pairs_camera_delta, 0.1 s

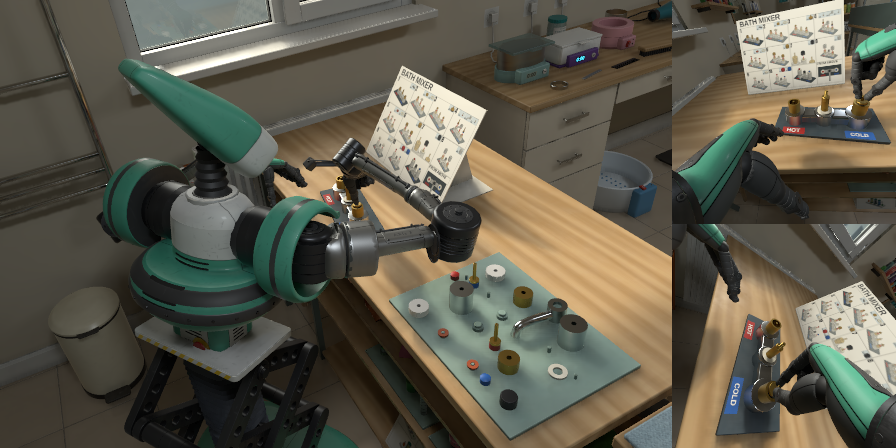R 55 -69 1516, 15 79 60, 10 -61 78, 0, tips 16 37 124, 17 53 126, 7 45 63, -10 43 56, -22 42 51. L -136 -88 1615, 45 86 26, -69 51 -51, 96, tips 15 12 123, 21 -106 124, 4 -106 125, -13 -107 122, -28 -104 102. Base. Camera 927, -10 -81 -58

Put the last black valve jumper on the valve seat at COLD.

R: position x=+2 y=+4 z=+0 rotation rx=+2.1 ry=-1.8 rz=+2.2 thumb thumb_x=+2 thumb_y=+8 thumb_z=-2 index index_x=+0 index_y=-9 index_z=-3 middle middle_x=+0 middle_y=-1 middle_z=+0 ring ring_x=+0 ring_y=+0 ring_z=+0 little little_x=+1 little_y=+0 little_z=+1 | L: position x=+0 y=+0 z=+0 | base forward=+0 left=+0 turn_left=+0.0
